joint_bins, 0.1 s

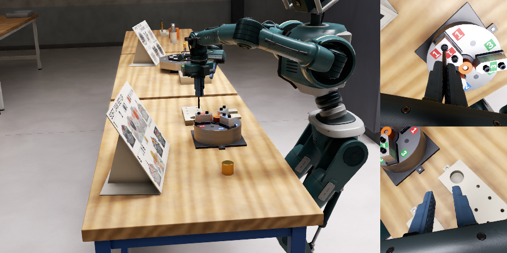R joints 103 91 -101 119 -66 60 -37, 402 -302 199, 31 55 -77, 86 -50 -1, 26. L joints 112 7 -110 81 115 -78 12, 471 -17 196, 0 0 -100, -82 -57 0, 6. Torso joints 371. Base. Camera 671 1836 692, -8 -94 -32, -100 9 -2

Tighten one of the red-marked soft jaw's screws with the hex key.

128 128 128 128 128 128 128 60 127 128 128 129 127 129 129 0 128 128 128 128
